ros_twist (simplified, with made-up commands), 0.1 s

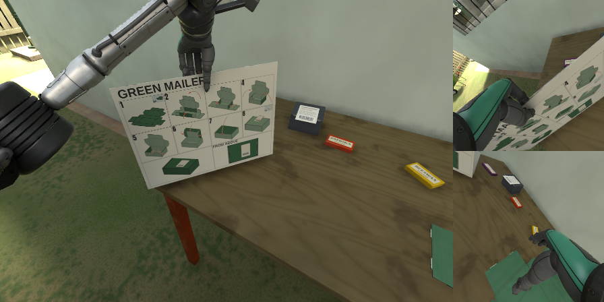R 391 -453 966, 0 0 -100, 100 0 0, 96, tips 15 -12 123, 21 106 124, 4 106 125, -13 107 122, -28 104 102. L 631 137 1073, -8 -4 -100, -92 -38 9, 0, tips 14 -37 124, 20 -49 125, 5 -49 123, -12 -47 122, -27 -52 109. Base. Head 8 35. Camera 143 13 1299, 73 11 -67, 14 -99 -2

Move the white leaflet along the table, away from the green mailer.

right_twist: {linear: {x: 0.000, y: 0.000, z: 0.000}, angular: {x: 0.00, y: 0.00, z: 0.00}}
right_gripper: {position: 0.096}
right_thumb: {thumb_x: 0.000, thumb_y: 0.000, thumb_z: 0.000}
right_index: {index_x: 0.000, index_y: 0.000, index_z: 0.000}
right_middle: {middle_x: 0.000, middle_y: 0.000, middle_z: 0.000}
right_ring: {ring_x: 0.000, ring_y: 0.000, ring_z: 0.000}
right_little: {little_x: 0.000, little_y: 0.000, little_z: 0.000}
left_twist: {linear: {x: 0.038, y: 0.021, z: -0.009}, angular: {x: 0.03, y: 0.00, z: 0.90}}
left_gripper: {position: 0.000}
left_thumb: {thumb_x: 0.015, thumb_y: 0.003, thumb_z: -0.002}
left_index: {index_x: 0.000, index_y: 0.000, index_z: 0.000}
left_middle: {middle_x: 0.000, middle_y: 0.000, middle_z: 0.000}
left_ring: {ring_x: 0.000, ring_y: 0.000, ring_z: 0.000}
left_little: {little_x: 0.000, little_y: 0.000, little_z: 0.000}
cmd_vel: {linear: {x: 0.000, y: 0.000}, angular: {z: 0.00}}
head: {pan: 0.00, tilt: 0.00}
